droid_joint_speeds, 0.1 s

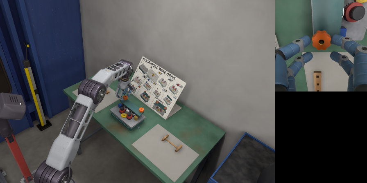R joints -19 47 60 0 73 -162, 961 236 115, 0 0 -100, -100 -2 0, 36, tips 18 -26 146, 18 26 146, -18 26 146, -18 -26 147. Torso joints 378. Base. Camera 132 -569 1156, 59 48 -65, 69 -72 9

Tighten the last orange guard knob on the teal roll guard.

[0.00, 0.00, 0.00, 0.00, 0.00, 0.00, 0.72, 0.000, 0.011, -0.001, 0.000, -0.012, 0.003, 0.000, 0.000, 0.000, 0.000, 0.012, 0.000, 0.000, 0.000, 0.000, 0.00]
